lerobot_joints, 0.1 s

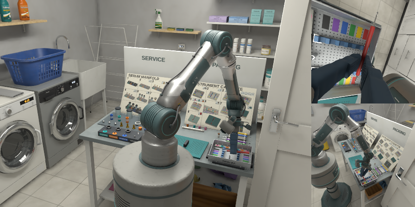R joints 2 41 114 -24 42 -100, 463 -82 63, -25 -26 -93, -84 -43 34, 7. Torso joints 267. Base. Camera -596 -723 786, 59 71 -37, 77 -63 2
{"j1.pos": 2.0, "j2.pos": 40.8, "j3.pos": 113.5, "j4.pos": -23.9, "j5.pos": 42.4, "j6.pos": -100.1, "grip.pos": 8, "t1.pos": 267.0, "forward.pos": 0.0, "left.pos": 0.0, "turn_left.pos": 0.0}

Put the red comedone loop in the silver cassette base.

{"j1.pos": 2.0, "j2.pos": 40.8, "j3.pos": 113.5, "j4.pos": -23.9, "j5.pos": 42.4, "j6.pos": -100.2, "grip.pos": 7, "t1.pos": 267.1, "forward.pos": 0.0, "left.pos": 0.1, "turn_left.pos": 0.0}
